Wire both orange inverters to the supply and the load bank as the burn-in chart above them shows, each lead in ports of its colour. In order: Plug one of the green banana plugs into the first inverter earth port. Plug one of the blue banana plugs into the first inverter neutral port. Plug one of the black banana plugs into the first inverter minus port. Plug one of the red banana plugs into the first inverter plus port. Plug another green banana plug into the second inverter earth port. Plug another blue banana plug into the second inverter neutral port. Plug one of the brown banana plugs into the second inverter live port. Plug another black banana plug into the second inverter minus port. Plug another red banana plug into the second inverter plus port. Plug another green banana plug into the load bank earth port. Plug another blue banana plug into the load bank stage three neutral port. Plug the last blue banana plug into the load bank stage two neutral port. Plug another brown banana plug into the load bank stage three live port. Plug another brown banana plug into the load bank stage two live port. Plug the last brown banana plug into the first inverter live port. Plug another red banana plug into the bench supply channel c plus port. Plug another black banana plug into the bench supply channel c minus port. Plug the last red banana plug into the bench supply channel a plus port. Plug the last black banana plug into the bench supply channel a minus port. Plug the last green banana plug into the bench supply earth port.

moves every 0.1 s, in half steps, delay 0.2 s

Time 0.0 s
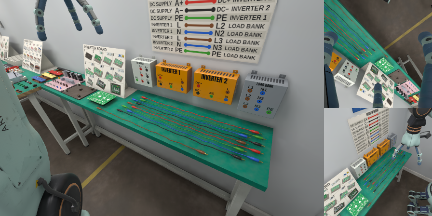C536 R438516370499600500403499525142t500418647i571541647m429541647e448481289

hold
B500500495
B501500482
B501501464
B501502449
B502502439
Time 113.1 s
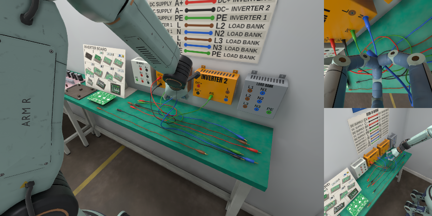C536 R513590398504572570493570429001t500495631i509502632m490504633e465489309

R608510465503542505500
R606512469506542505500
R605516473506542505500i481493485
R596518481506538505500
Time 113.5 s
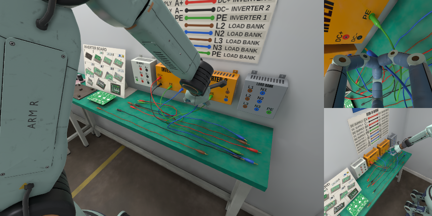C536 R540592388524571566465570438001t500495631i509502632m490504633e471491310

R579520493506532505500
R553522505503518503500
R528520513
R514512512t500509493i482494487m517492485
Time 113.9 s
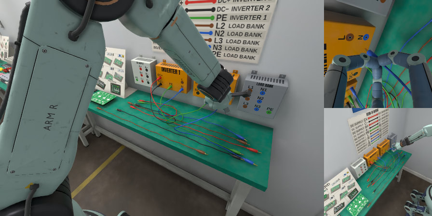C536 R561596383539569561446571454001t500495631i509502632m490504633e480496312

Rt500507495i485496490m514493488
hold
hold
hold
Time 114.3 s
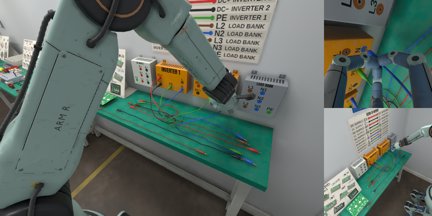C536 R565599385540569560445571455001t500495631i509502632m490504633e484499315

R498502506503500497500
R497504510504498495500
R499506510501498496500
R501504508
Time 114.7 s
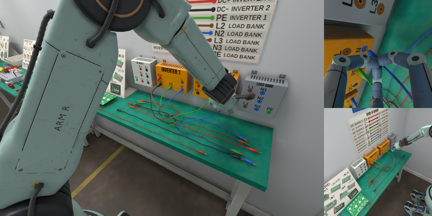C536 R565599385540568561446572456001t500495631i509502632m490504633e484499315

R499504507
R499506507
R504504508
R506500508
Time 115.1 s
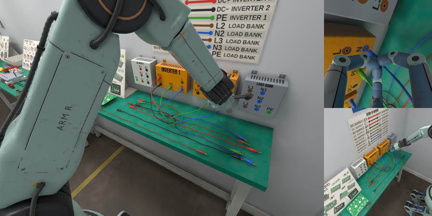C536 R565600387541567561448573456001t500495631i509502632m490504633e484500316

Rt500507494i485495489m515493487
Rt500508493i483494488m516492485
Rt500510492i481493486m518491483
Ri481493485
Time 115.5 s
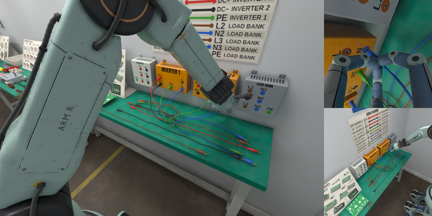C536 R565600388541567561447573456001t500496631i509503632m490504633e485501316

Rm518490483
R504500508
R507500514
R507502514
R508500515
R510500516
